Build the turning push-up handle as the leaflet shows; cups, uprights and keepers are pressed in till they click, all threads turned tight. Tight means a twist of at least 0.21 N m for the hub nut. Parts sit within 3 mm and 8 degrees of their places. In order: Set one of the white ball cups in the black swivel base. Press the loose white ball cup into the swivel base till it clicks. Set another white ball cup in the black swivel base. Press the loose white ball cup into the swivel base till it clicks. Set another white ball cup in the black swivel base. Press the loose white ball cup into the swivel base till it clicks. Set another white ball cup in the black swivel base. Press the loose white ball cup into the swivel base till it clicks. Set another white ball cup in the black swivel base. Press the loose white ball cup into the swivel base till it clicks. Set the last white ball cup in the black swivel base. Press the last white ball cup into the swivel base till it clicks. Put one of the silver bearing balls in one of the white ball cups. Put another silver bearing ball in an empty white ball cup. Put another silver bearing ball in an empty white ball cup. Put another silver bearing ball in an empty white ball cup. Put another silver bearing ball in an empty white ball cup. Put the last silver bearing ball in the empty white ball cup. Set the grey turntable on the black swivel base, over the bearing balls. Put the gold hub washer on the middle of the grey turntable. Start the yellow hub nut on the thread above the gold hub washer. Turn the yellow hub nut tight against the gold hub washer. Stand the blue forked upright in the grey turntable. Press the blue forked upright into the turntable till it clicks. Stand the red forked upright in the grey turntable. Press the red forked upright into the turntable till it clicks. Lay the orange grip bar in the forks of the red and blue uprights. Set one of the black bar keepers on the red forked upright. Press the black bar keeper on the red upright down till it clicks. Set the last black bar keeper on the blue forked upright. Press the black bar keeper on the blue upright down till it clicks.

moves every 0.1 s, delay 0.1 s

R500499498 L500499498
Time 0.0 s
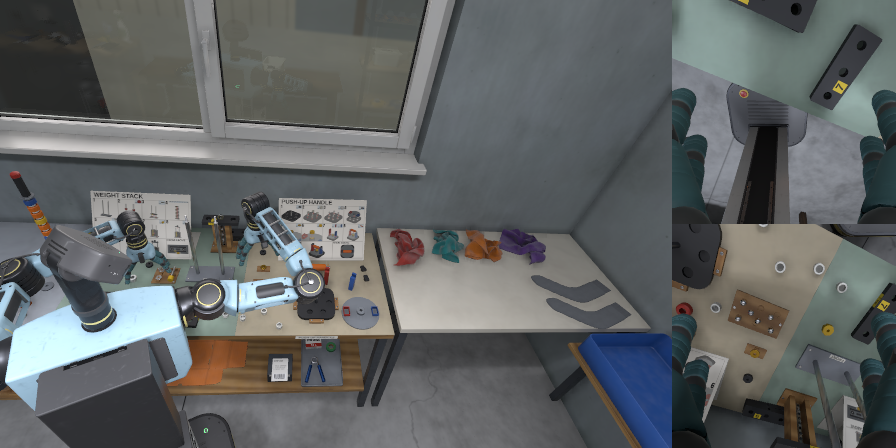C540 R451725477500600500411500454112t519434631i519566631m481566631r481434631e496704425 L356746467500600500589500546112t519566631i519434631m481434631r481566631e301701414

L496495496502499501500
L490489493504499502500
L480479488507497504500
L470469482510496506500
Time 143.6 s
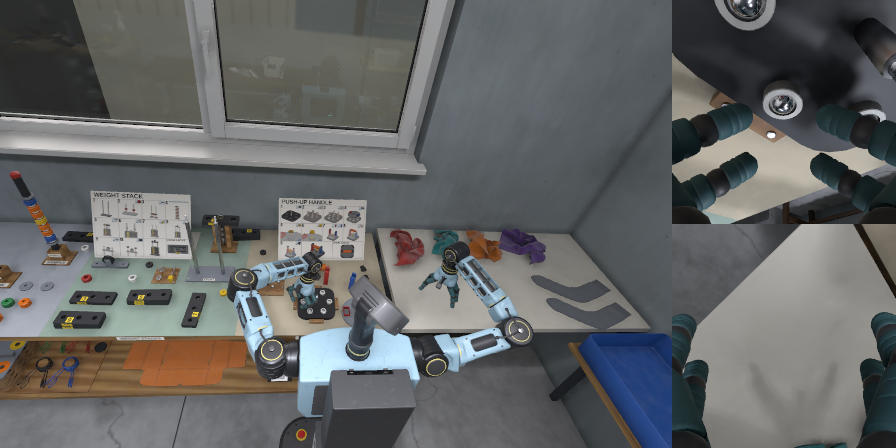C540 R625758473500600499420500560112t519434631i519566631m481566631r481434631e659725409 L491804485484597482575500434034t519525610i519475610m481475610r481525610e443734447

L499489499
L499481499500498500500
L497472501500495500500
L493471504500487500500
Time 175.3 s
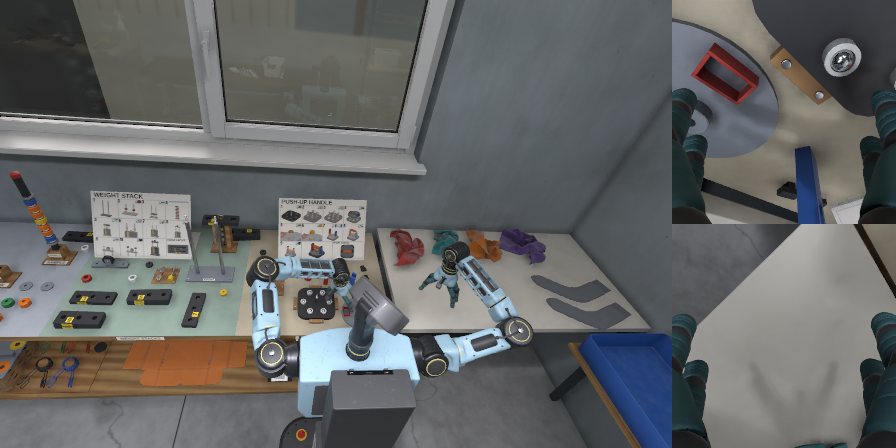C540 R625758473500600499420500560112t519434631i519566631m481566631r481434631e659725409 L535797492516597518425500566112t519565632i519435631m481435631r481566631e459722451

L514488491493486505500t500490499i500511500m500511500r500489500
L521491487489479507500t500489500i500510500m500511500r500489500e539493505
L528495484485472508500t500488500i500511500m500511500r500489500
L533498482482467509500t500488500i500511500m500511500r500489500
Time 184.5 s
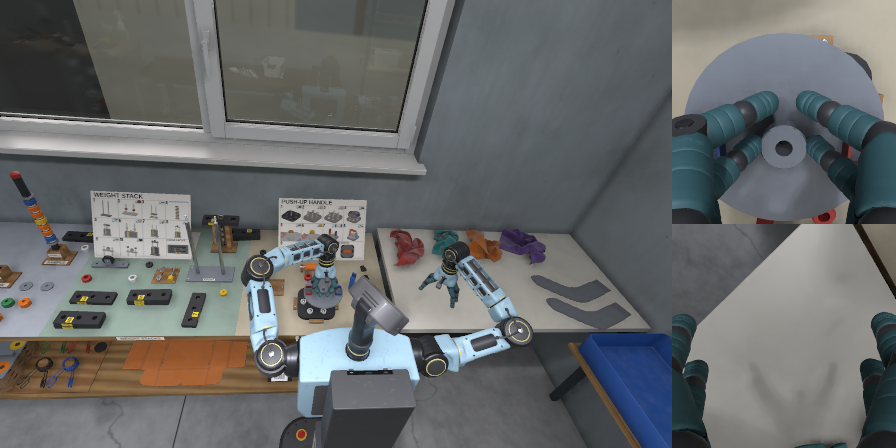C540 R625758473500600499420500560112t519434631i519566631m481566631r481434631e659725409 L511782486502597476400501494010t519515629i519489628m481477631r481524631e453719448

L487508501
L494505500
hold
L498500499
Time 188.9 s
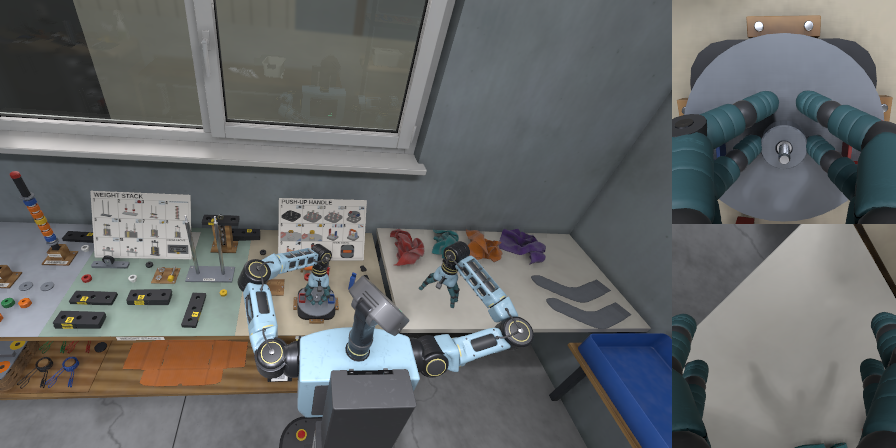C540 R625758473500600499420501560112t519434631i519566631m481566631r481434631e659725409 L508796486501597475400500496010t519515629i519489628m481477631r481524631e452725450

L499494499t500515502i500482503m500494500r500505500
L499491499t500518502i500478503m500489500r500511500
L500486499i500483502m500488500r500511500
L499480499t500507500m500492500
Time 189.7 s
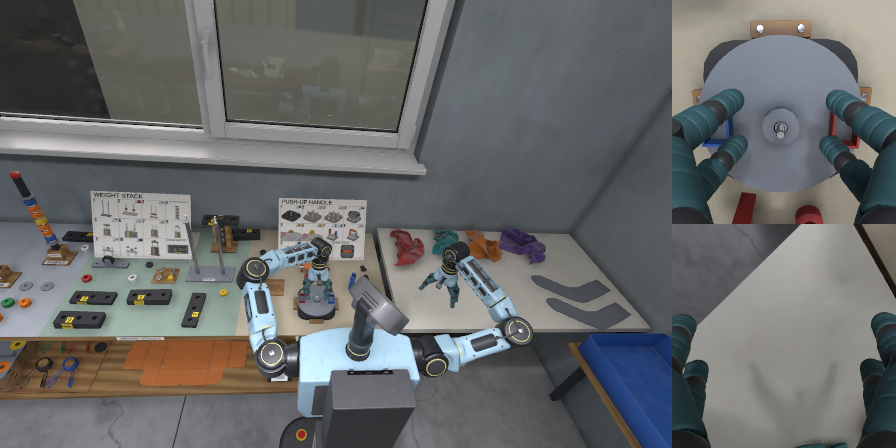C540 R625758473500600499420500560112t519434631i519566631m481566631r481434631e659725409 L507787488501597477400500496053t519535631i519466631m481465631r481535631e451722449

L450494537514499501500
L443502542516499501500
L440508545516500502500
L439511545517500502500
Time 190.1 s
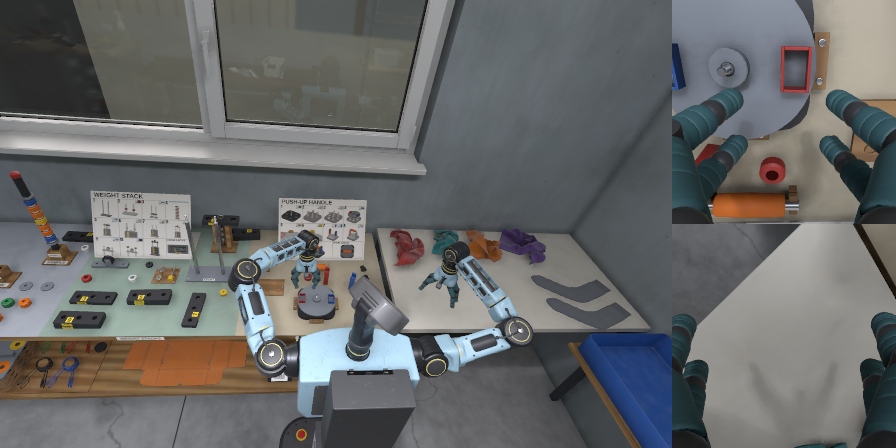C540 R625758473500600499420500560112t519434631i519566631m481566631r481434631e659725409 L490785502501600493400501495054t519535631i519465631m481465631r481535631e444721445

L439512546517500502500
L438512546518500502500e486507493
L438513546518500502500e488510495
L438513546518499502500
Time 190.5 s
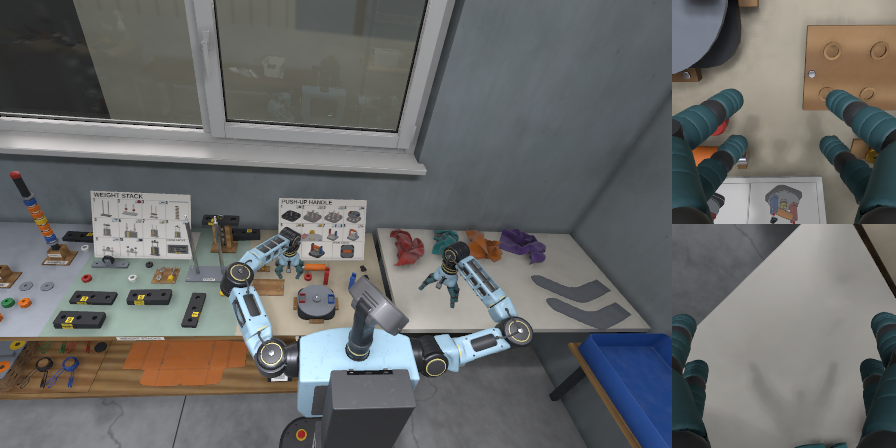C540 R625758473500600499420500560112t519434631i519566631m481566631r481434631e659725409 L474788515500600508400501495054t519535631i519465631m481465631r481535631e440723443

L438513545518499502500
L440512544517499502500
L446511540516500502500
L454509534514500502500
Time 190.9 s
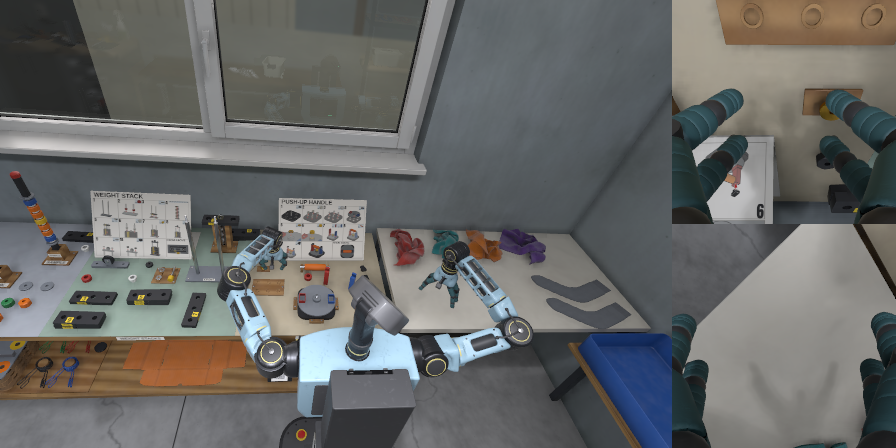C540 R625758473500600499420500560112t519434631i519566631m481566631r481434631e659725409 L456792531499597526400501494054t519535631i519465631m481465631r481535631e437727443

L465507525511500502500
L475505518508500501500
L485503510
hold
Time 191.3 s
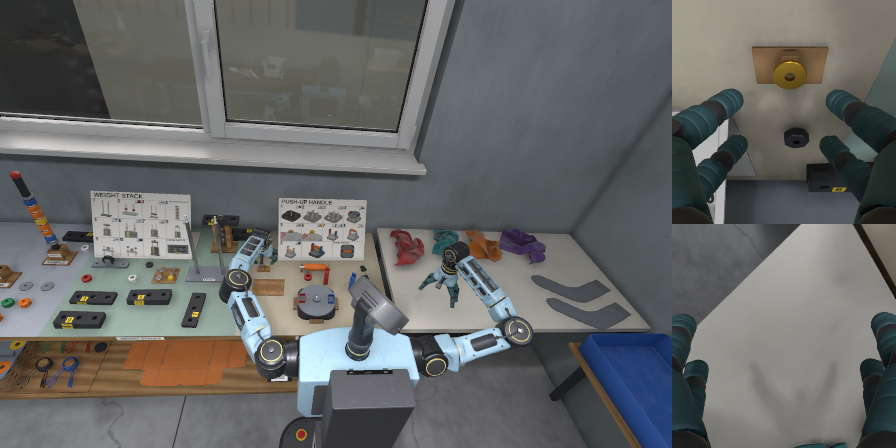C540 R624758473500600499420500560112t519434631i519566631m481566631r481434631e659725409 L445794539499593536400500495054t519535631i519465631m481465631r481535631e438732444

hold
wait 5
L501499499
hold
hold
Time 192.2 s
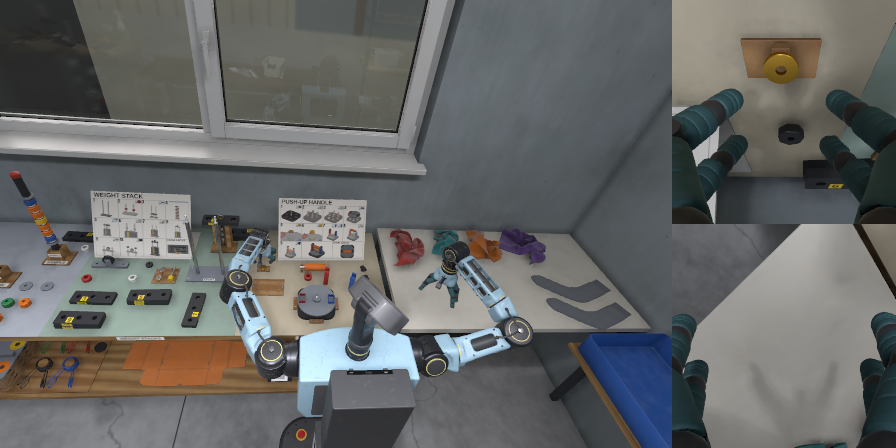C540 R624758473500600499420501560112t519434631i519566631m481566631r481434631e659725409 L444795540498593537400500495054t519535631i519465631m481465631r481535631e438733444

hold
hold
L501507499t500495500i500505500m500505500r500495500
L501515499
L501520499t500495500i500505500m500505500r500495500
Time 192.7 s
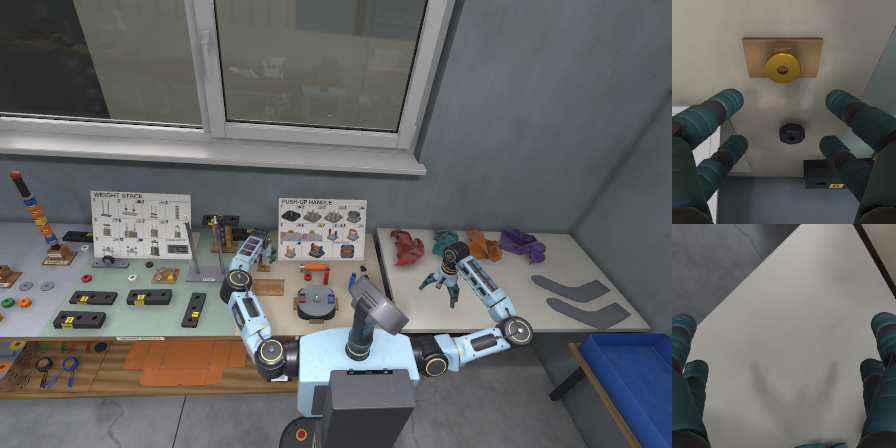C540 R625758473500600499420501560112t519434631i519566631m481566631r481434631e659725409 L444796540498593537400500495049t519533631i519467631m481467631r481533631e439733444

L501520499t500495500i500505500m500505500r500495500
L501517498t500496500i500505500m500505500r500495500
L500512498t500496499i500506499m500505499r500495499
Lt500498500i500502500m500502500r500498500
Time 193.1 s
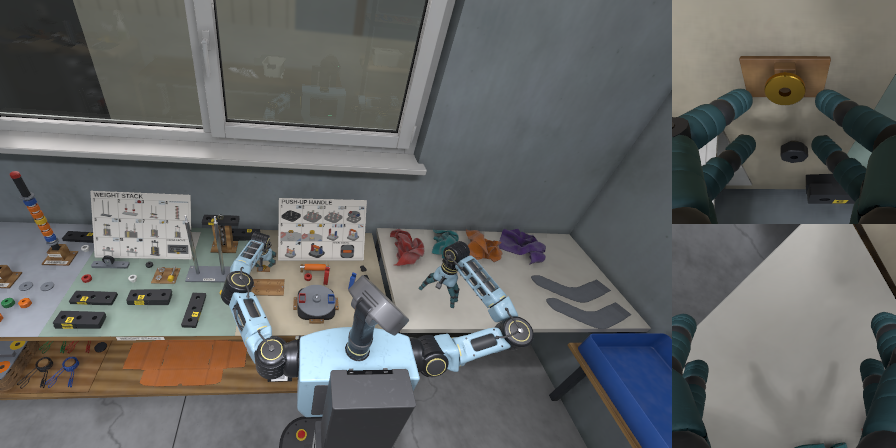C540 R624758473500600499420501560112t519434631i519566631m481566631r481434631e659725409 L445801540498593537400500495039t519528631i519472631m481472631r481528631e439736445

L500503499
hold
L500500499
hold
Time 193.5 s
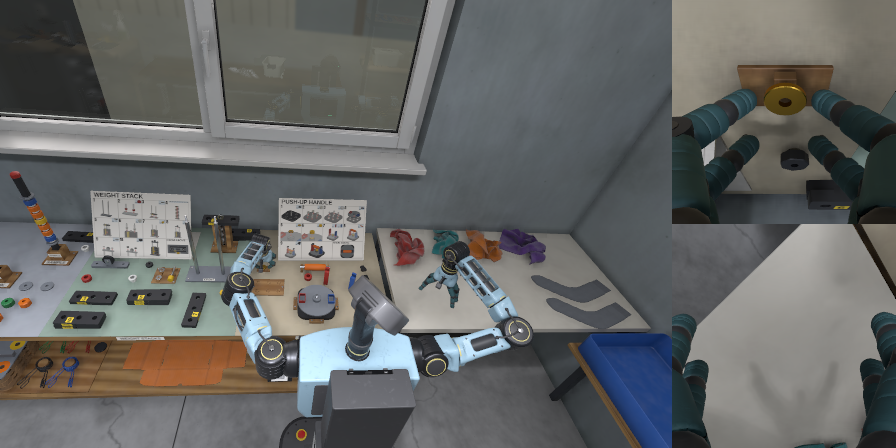C540 R625758473500600499420501560112t519434631i519566631m481566631r481434631e659725409 L445803540498593537400500495035t519526631i519474631m481474631r481526631e439736445

hold
Lt500488500i500512500m500512500r500488500
L500501499
Lt500488500i500512500m500512500r500488500
Lt500499499i500504498m500501499r500499499
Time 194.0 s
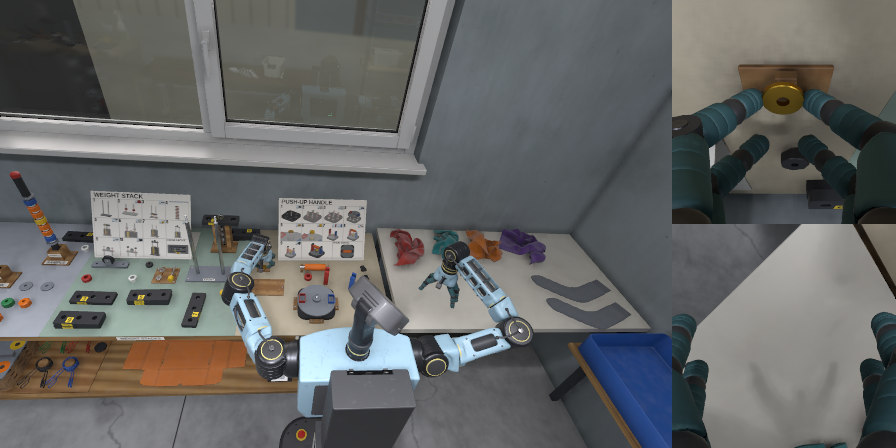C540 R625758473500600499420500560112t519434631i519566631m481566631r481434631e659725409 L445803540498593537400500495023t519519632i519479633m481484631r481515631e439736445

L499500499t500496497i500509496m500503498r500497498
L499497499t500495496i500511495m500503497r500497497
L499491499t500491497i500514495m500507497r500493497
L499485499i500513496
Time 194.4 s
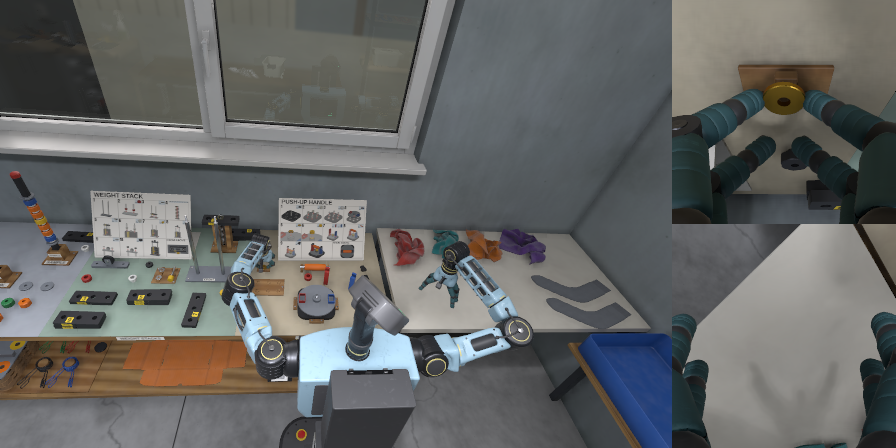C540 R625758473500600499420501560112t519434631i519566631m481566631r481434631e659725409 L445803540498593537400500495023t519519631i519480631m481487629r481513629e439736445

L500487498
hold
L500496499
L500498499
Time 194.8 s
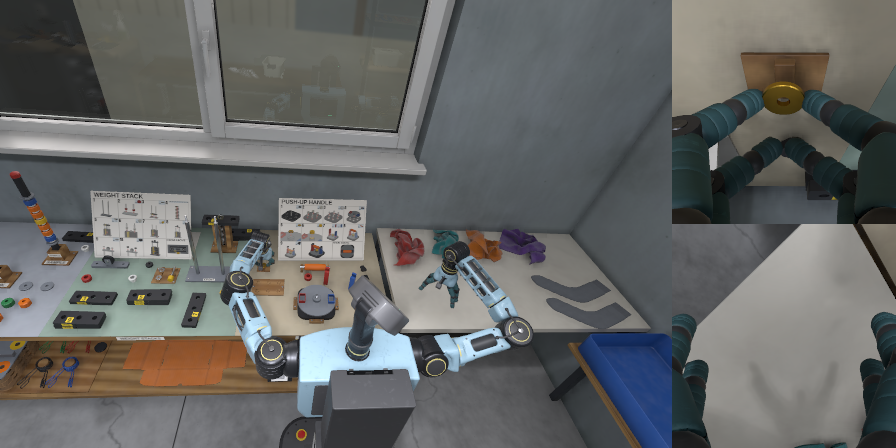C540 R625758473500600499420501560112t519434631i519566631m481566631r481434631e659725409 L445799540498593537400500495022t519518631i519480631m481492627r481508627e439735444

hold
hold
L508497493
L518495487500502500500
L531491478500503500500
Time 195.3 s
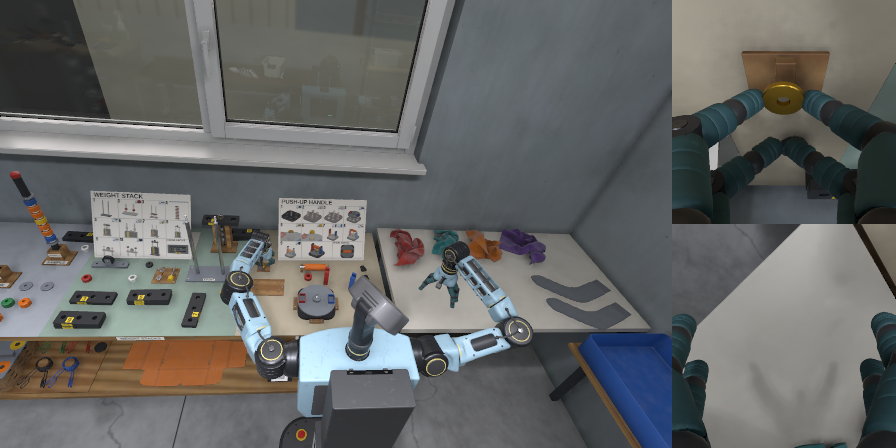C540 R624758473500600499420501560112t519434631i519566631m481566631r481434631e659725409 L446799540498593537400500495022t519518631i519480631m481492627r481508627e437734443

L542488471500505500500t500493499i500512497m500498501r500502501
L554485463500506500500m500499501r500501501e486478485
L562483458500507500500t500492498i500513496e490476487
L568481454500508499500m500501500r500499500
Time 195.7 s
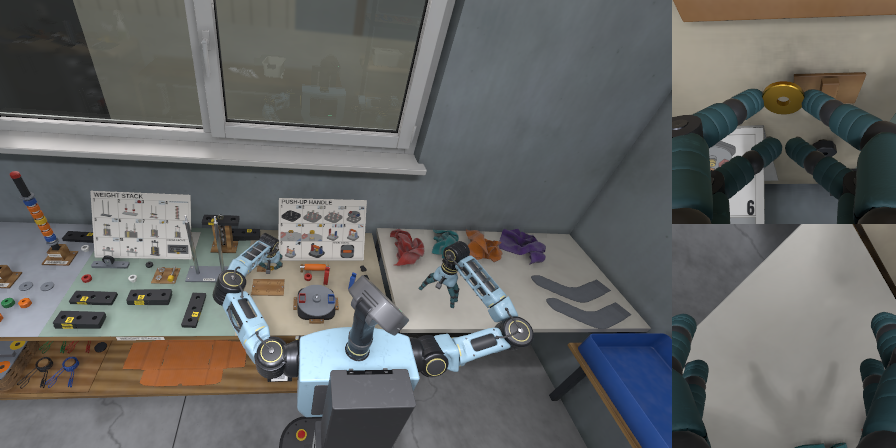C540 R624758473500600499420501560112t519434631i519566631m481566631r481434631e659725409 L457796532499593538400500499022t519519631i519480632m481491628r481509628e433729440

L570481452499508499500
L570481452499509499500
L570481452499509500500
L570481453499509500500
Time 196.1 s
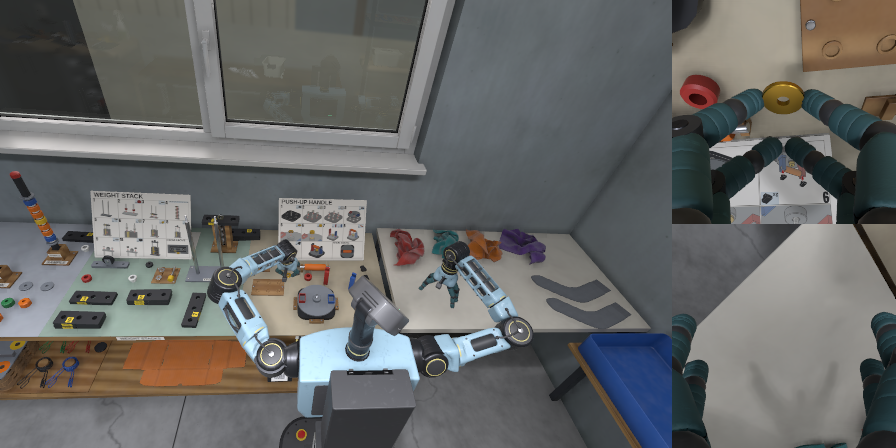C540 R625758473500600499420501560112t519434631i519566631m481566631r481434631e659725409 L481789516503592538400500508022t519518631i519480632m481491628r481509628e432721437

L568482454499508500500e517481507
L561485458499507499500
L551490464500506499500
L537499474
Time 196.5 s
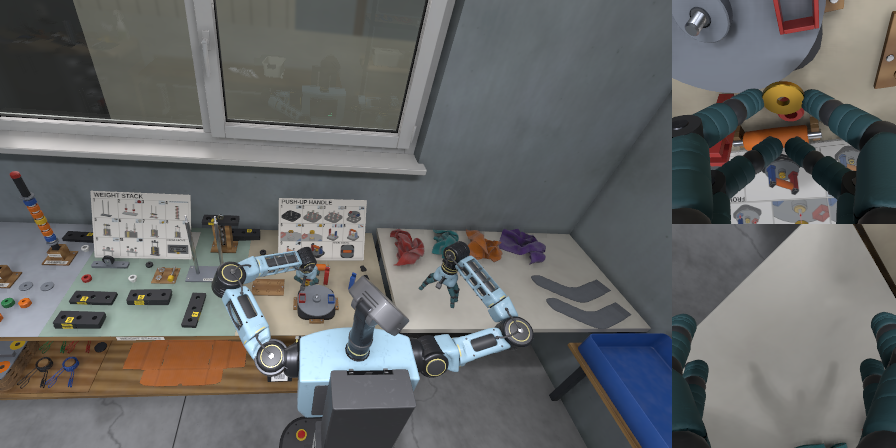C540 R625758473500600499420501560112t519434631i519566631m481566631r481434631e659725409 L501784502506593537401500516022t519518631i519480632m481491628r481508628e437716439

L524505483500503499500
L512506490t500494498i500510497m500497501r500503501
L505504495t500496499i500508498m500495502r500505502
hold
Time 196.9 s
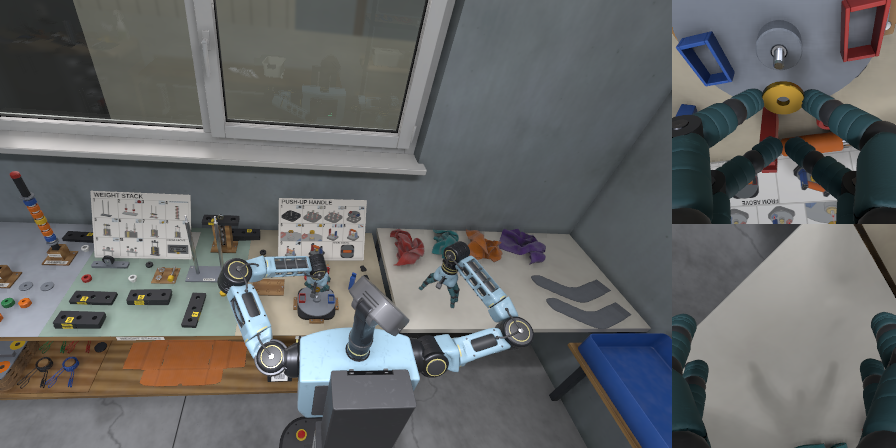C540 R625758473500600499420501560112t519434631i519566631m481566631r481434631e659725409 L509785496508593537402500519022t519519631i519480632m481490629r481510628e439715440

Lm500497501r500503501
hold
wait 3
L498500499
hold
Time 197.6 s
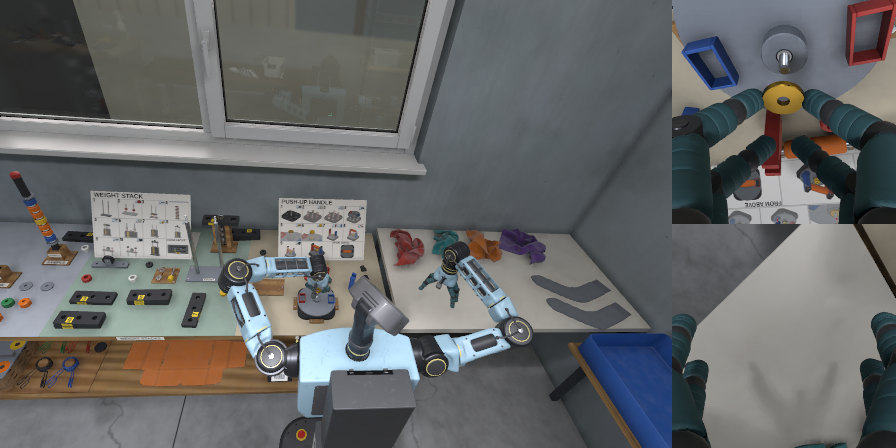C540 R625758473500600499420500560112t519434631i519566631m481566631r481434631e659725409 L509785496508593537402501520023t519519632i519480632m481487630r481513630e439715440

hold
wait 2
L499502497
L499505495
L499507494
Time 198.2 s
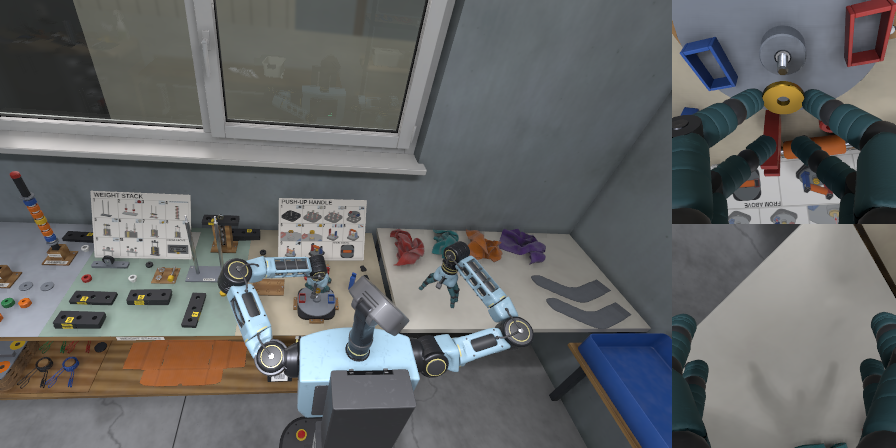C540 R625758473500600499420500560112t519434631i519566631m481566631r481434631e659725409 L509786496508593537402501520023t519519632i519480632m481487630r481513630e439716440

L499508495
L499508496
L499508498
L499507498
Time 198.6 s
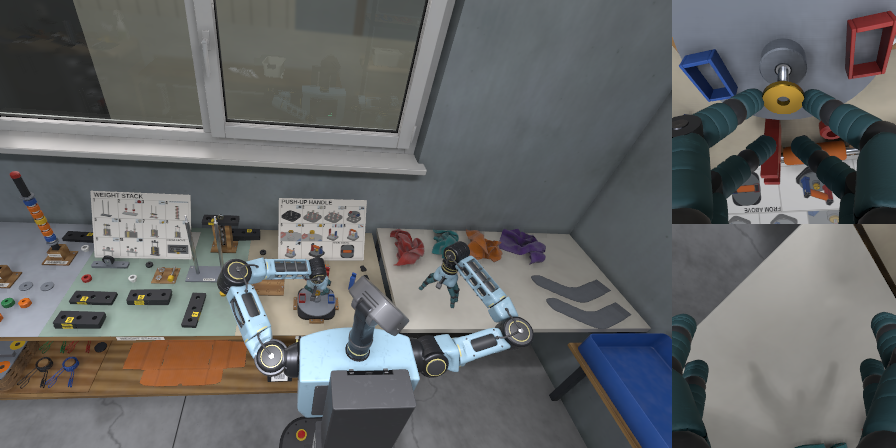C540 R625758473500600499420500560112t519434631i519566631m481566631r481434631e659725409 L509788495508593537402501520023t519519632i519480632m481487630r481513630e439716440

L500507499
L500507499
L499508499
L499508499
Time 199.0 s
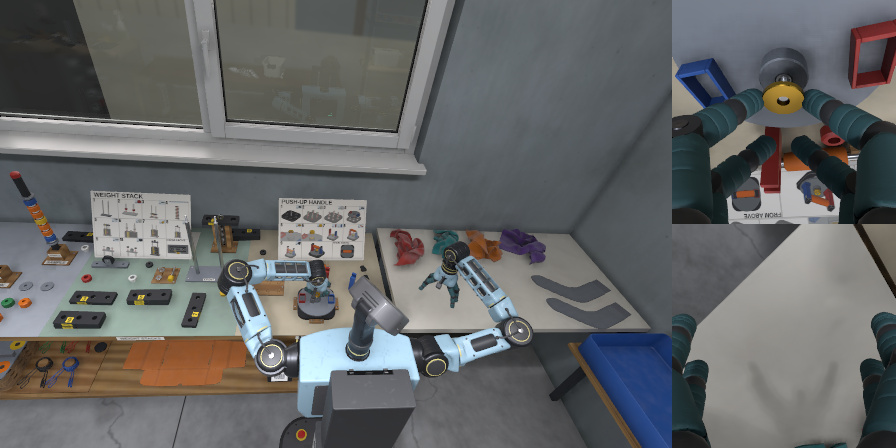C540 R625758473500600499420500560112t519434631i519566631m481566631r481434631e659725409 L509791495508593537402501520023t519519632i519480632m481487630r481513630e439717441

L499507499
L499506499
hold
L499502499
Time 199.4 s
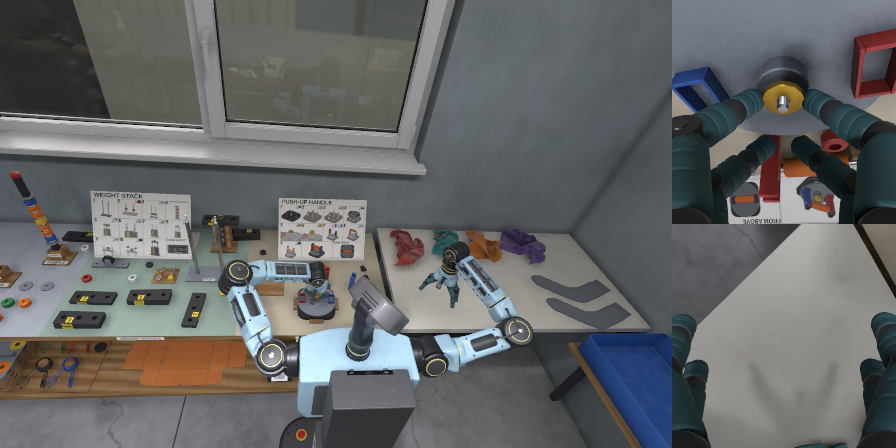C540 R625758473500600499420500560112t519434631i519566631m481566631r481434631e659725409 L509793495508593537402501520023t519519632i519480632m481487630r481513630e439719441

hold
hold
hold
Lt500494498i500510497m500501499r500499499
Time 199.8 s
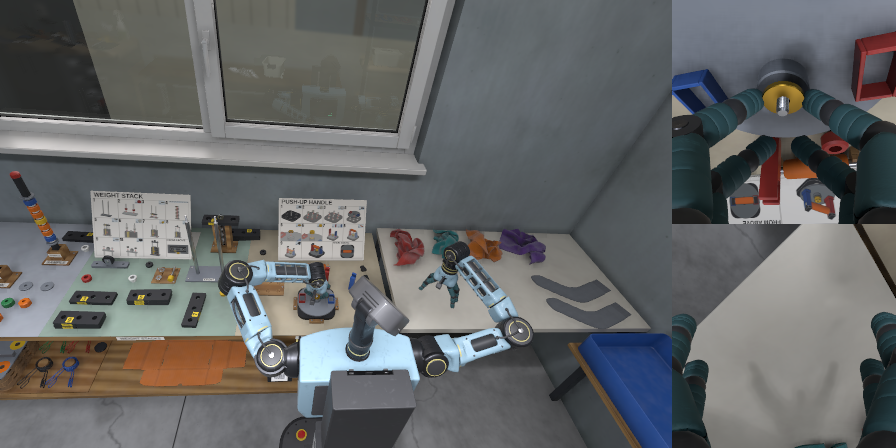C540 R625758473500600499420500560112t519434631i519566631m481566631r481434631e659725409 L509793495508593537402501520023t519519632i519480632m481487630r481513630e439719441

Lt500497499i500505499m500501500r500499500
Lt500501500i500499500m500499500r500501500
L500499499t500502500i500498500m500497500r500503500
Lt500504500i500496500m500495500r500505500
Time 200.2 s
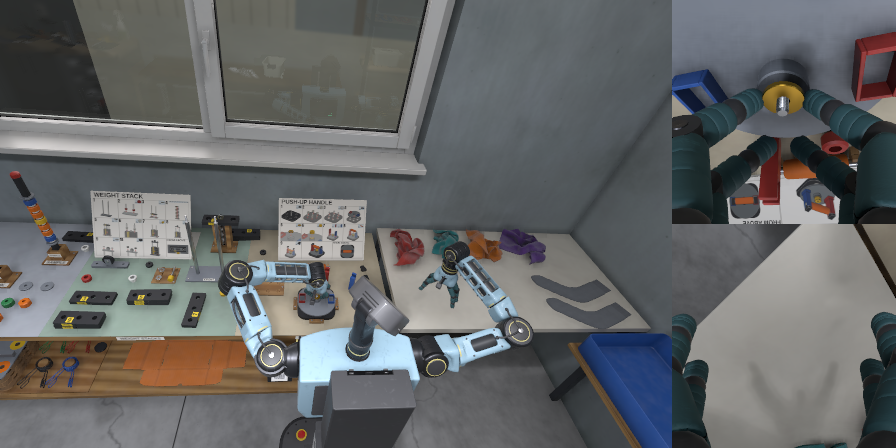C540 R625758473500600499420500560112t519434631i519566631m481566631r481434631e659725409 L509793495508593537402501520024t519519632i519479632m481487630r481513630e439719441

Lt500510500i500490500m500488501r500512501
Lt500517499i500481499m500480501r500520501
Lt500513499i500487499m500482501r500518501
Li500494499
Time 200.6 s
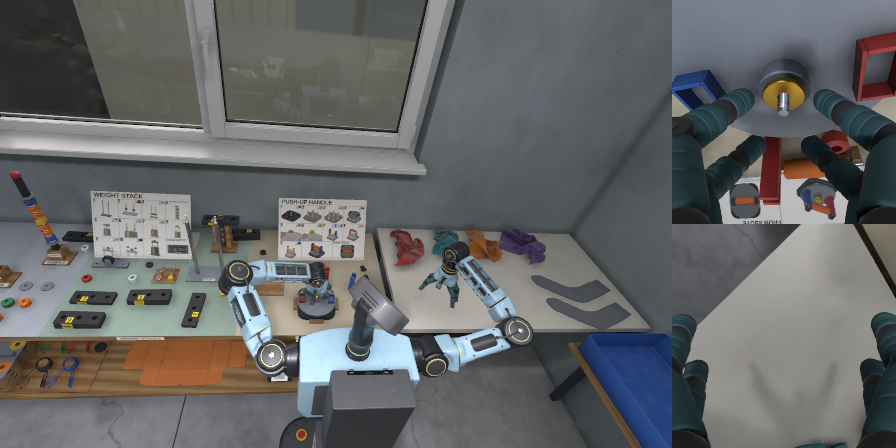C540 R625758473500600499420501560112t519434631i519566631m481566631r481434631e659725409 L509793495508593537402501520045t519530632i519469632m481476631r481524630e439719442

Lt500501500
hold
L499499499
L499496499
L499490499
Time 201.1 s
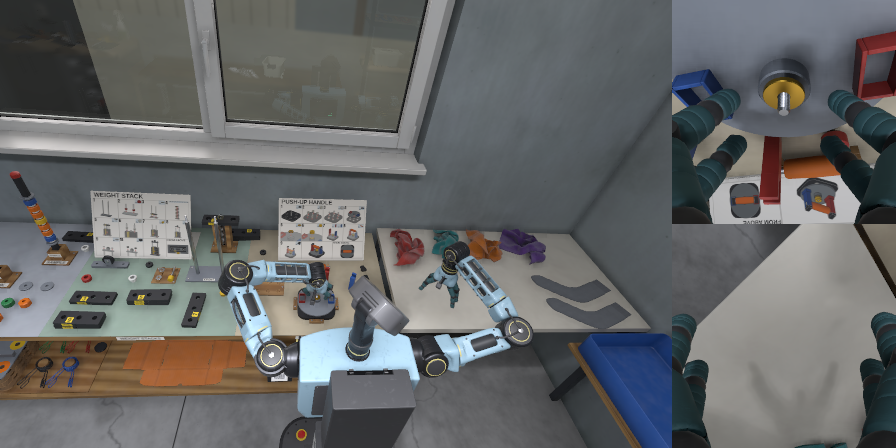C540 R625758473500600499420500560112t519434631i519566631m481566631r481434631e659725409 L509793495508593537402501520057t519536631i519463631m481464631r481536631e439719441

L499483499
L497476499e498489494
L492470499499499500500e495487491
L479471499497495500500e489489487
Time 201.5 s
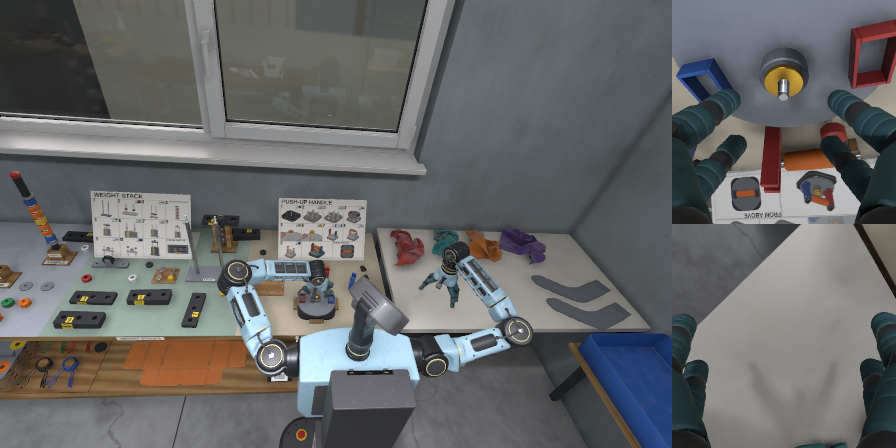C540 R625758473500600499420501560112t519434631i519566631m481566631r481434631e659725409 L509789495508593537402501520057t519536631i519463631m481464631r481536631e439717440

L460479498494491500500e481495482
L442490497492487501500
L430501497490484501500
L425508497490483501500
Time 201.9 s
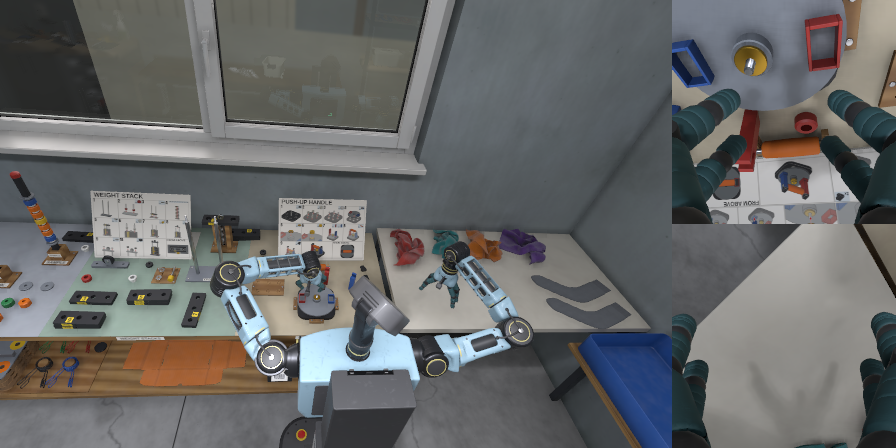C540 R625758473500600499420500560112t519434631i519566631m481566631r481434631e659725409 L496782495504595532401501510057t519536631i519463631m481464631r481536631e430715433

L422512497489482500500
L421514496489482500500
L420515496489481499500e478514476
L420515496489481499500e481512477
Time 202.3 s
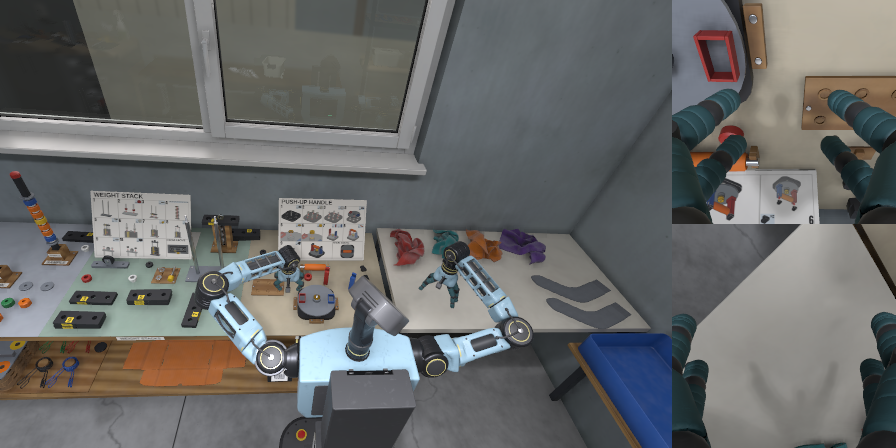C540 R625758473500600499420500560112t519434631i519566631m481566631r481434631e659725409 L472785494500598521400502491057t519536631i519463631m481464631r481536631e421720425

L419515496489481499500
L419515496489482498500
L419515496489482498500
L420515496489482497500
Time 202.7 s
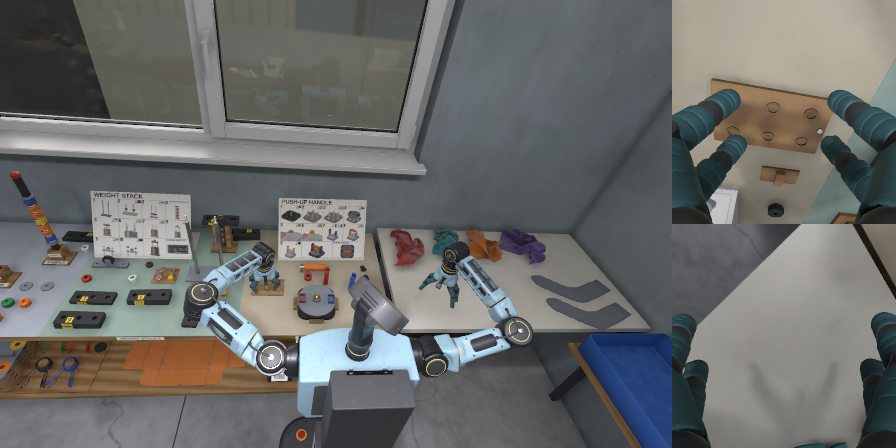C540 R624758473500600499420500560112t519434631i519566631m481566631r481434631e659725409 L447790494499600509404502472057t519536631i519463631m481464631r481536631e416724419

L421515496490482497500
L426514496491483497500
L434512496492485497500
L447509497494488498500
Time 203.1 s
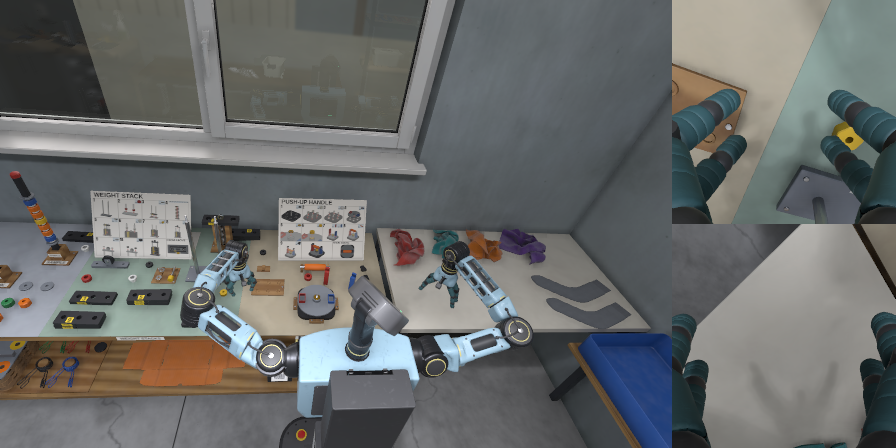C540 R624758473500600499420500560112t519434631i519566631m481566631r481434631e659725409 L426794494502600499410501456057t519536631i519463631m481464631r481536631e416727419

L461507498496491499500
L475505498497494500500
L486503498
hold
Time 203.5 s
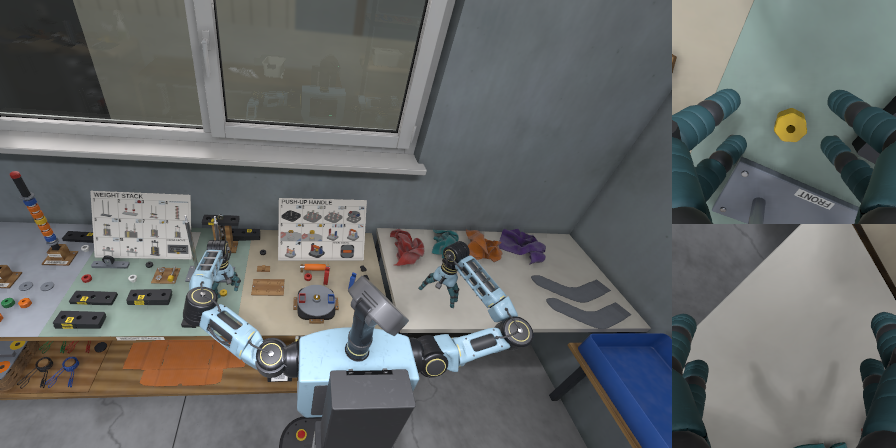C540 R624758473500600499420501560112t519434631i519566631m481566631r481434631e659725409 L412797493505600494416501446057t519536631i519463631m481464631r481536631e417730421

hold
hold
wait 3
L501499499
L502499499e502495502
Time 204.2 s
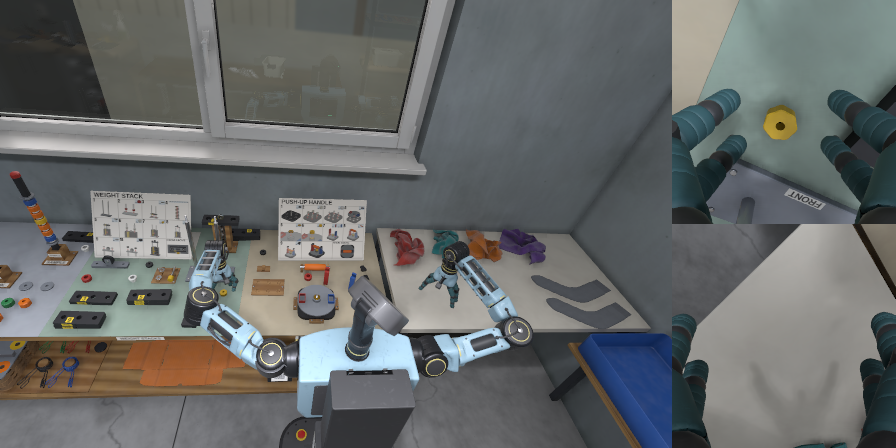C540 R624758473500600499420501560112t519434631i519566631m481566631r481434631e659725409 L410797493505600493417500445057t519536631i519463631m481464631r481536631e417730422

Le502495503
hold
hold
hold
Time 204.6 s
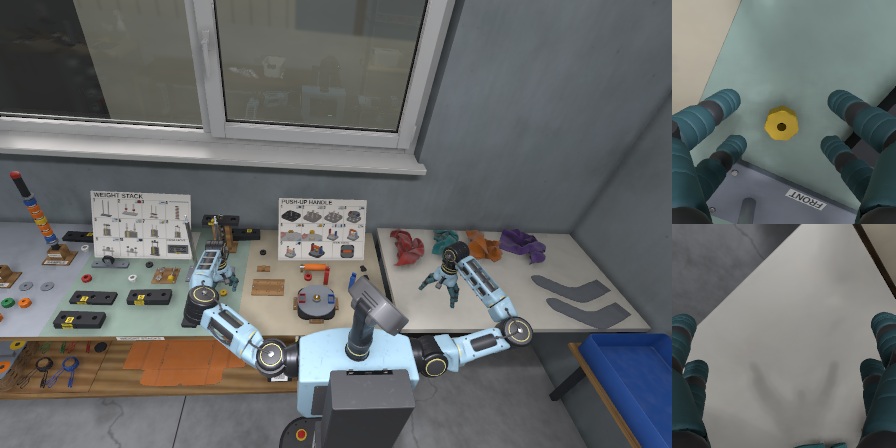C540 R624758473500600499420501560112t519434631i519566631m481566631r481434631e659725409 L410797493505600493417500445057t519536631i519463631m481464631r481536631e417728422

hold
L500507499t500495500i500505500m500505500r500495500
L501514500
L501519500t500495500i500505500m500505500r500495500
L501520500t500495500i500505500m500505500r500495500
